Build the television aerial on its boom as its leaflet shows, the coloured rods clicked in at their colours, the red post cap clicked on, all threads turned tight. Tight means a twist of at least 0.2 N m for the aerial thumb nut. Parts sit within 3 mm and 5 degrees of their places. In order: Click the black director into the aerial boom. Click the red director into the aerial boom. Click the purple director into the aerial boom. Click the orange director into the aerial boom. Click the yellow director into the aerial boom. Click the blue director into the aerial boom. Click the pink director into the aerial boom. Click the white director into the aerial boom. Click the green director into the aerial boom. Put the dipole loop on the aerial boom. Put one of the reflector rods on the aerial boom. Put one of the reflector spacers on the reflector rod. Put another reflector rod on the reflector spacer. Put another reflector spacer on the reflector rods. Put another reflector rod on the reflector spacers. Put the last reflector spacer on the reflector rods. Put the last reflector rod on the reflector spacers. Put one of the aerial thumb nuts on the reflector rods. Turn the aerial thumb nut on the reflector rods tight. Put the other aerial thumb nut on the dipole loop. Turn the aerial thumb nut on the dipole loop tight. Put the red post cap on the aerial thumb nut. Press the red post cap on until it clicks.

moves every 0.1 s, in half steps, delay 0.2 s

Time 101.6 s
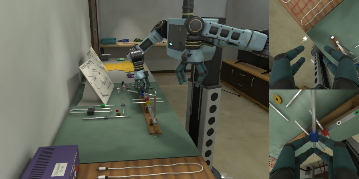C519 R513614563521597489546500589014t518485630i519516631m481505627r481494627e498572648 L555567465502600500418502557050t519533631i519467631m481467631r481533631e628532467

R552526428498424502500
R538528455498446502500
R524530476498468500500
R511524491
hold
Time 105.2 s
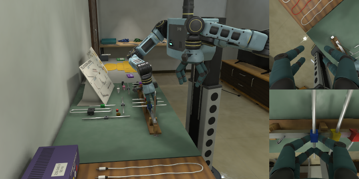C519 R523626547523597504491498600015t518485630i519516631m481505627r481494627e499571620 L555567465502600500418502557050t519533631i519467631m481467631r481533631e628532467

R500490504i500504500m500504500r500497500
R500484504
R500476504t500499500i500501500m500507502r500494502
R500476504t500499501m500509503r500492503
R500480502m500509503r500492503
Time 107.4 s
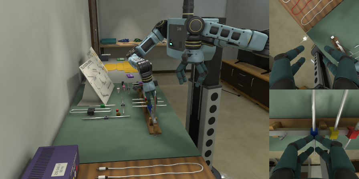C519 R523623547523597504491498600002t518491632i519510632m481509631r481493631e498571620 L555567465502600500418502557050t519533631i519467631m481467631r481533631e628532467

Rt500505499i500494498m500495497r500506497
Rt500510497i500485494m500486493r500515492
Rt500516493i500477488m500479487r500522486
Ri500475487m500478487r500523486
Rm500479488r500521487
R499508506t500509495i500484492m500487492r500513492
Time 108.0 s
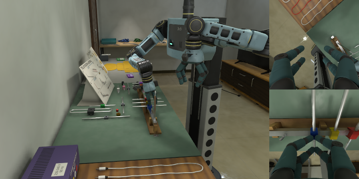C519 R523624547522597504491498600003t518491630i519510631m481506630r481496630e498571620 L555567465502600500418502557050t519533631i519467631m481467631r481533631e628532467

R497498506t500496499i500500498m500504498r500495498
R493484507500494496500t500487501i500512501m500515501r500483501
R489472507501486494500t500486501i500515501m500516501r500482501
R481468512501466494500
R472474518501444492500t500496501i500506501
R462484523503426490500i500502500
R454490526503416488500t500501500
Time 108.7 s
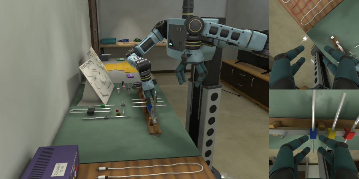C519 R521621548524597506484498599028t518477631i519521631m481520631r481480631e497569620 L555567465502600500418502557050t519533631i519467631m481467631r481533631e628532467

R447494530505410488500
R445496533505408488500
R445498535507408491500e482456478
R445498535509408493500e480450478
R443498535509408493500e478442476
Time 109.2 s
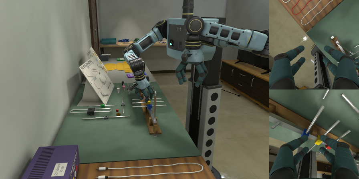C519 R512619553524595522435499576029t518477631i519523631m481523631r481477631e493563617 L555567465502600500418502557050t519533631i519467631m481467631r481533631e628532467

R443498535510406495500e482448480
R443498537510406495500e483452487
R445498537510406497500e487462493
R444498539512408499500
R446500540512408501500
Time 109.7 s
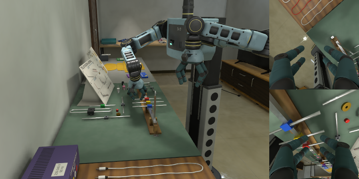C519 R501619560510592538403500523029t518477631i519523631m481523631r481477631e489553614 L555567465502600500418502557050t519533631i519467631m481467631r481533631e628532467

R446502540512408503500
R447504538510406503500
R447504538510406505500
R449506538509408507500
R449510538509408509500
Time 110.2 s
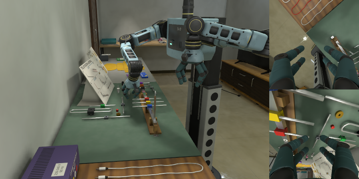C519 R489619567483589543408501461029t518477631i519523631m481523631r481477631e486546616 L555567465502600500418502557050t519533631i519467631m481467631r481533631e628532467

R449514538507408509500e482470551
R449518538507408509500e485482561
R449522536505408510500
R449530534503410510500
R451536530501412512500
